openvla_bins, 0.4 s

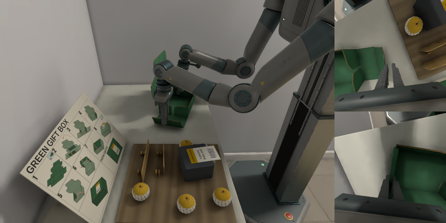R 73 -124 1343, -12 79 60, -30 54 -78, 9. L -11 43 1029, 1 83 55, -29 53 -79, 14. Base. Camera 689, -1 -83 -56

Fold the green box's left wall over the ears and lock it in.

128 128 129 128 128 128 15 130 127 138 138 131 125 28 128 128 128
